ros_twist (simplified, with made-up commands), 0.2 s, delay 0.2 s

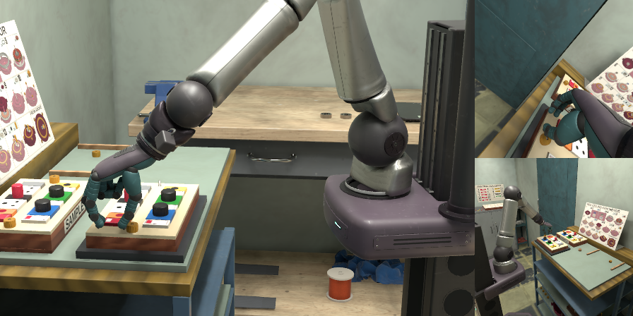R 572 182 78, 9 -1 -100, 99 -12 9, 22, tips 20 30 124, 24 67 125, 7 67 125, -10 40 66, -21 39 59. Base. Camera 510 1387 547, -12 -95 -29, -99 12 0

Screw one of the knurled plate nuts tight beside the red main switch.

twist: {linear: {x: -0.045, y: -0.006, z: -0.001}, angular: {x: 0.00, y: 0.00, z: 0.00}}
gripper: {position: 0.024}
thumb: {thumb_x: -0.004, thumb_y: -0.010, thumb_z: 0.001}
index: {index_x: 0.000, index_y: 0.000, index_z: 0.000}
middle: {middle_x: 0.000, middle_y: 0.000, middle_z: 0.000}
ring: {ring_x: 0.000, ring_y: 0.000, ring_z: 0.000}
little: {little_x: 0.000, little_y: 0.000, little_z: 0.000}
cmd_vel: {linear: {x: 0.000, y: 0.000}, angular: {z: 0.00}}
